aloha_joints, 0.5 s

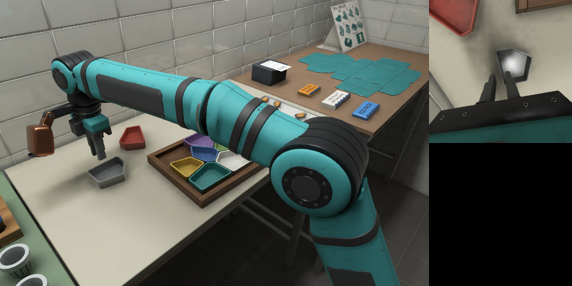R joints -21 24 68 0 88 -80, 843 295 66, 0 0 -100, -98 -18 0, 20. Camera 146 433 539, 66 -50 -57, -60 -80 0
[-0.360, 0.416, 1.185, 0.002, 1.532, -1.391, 0.19]

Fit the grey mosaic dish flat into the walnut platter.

[-0.358, 0.414, 1.223, 0.003, 1.496, -1.393, 0.19]
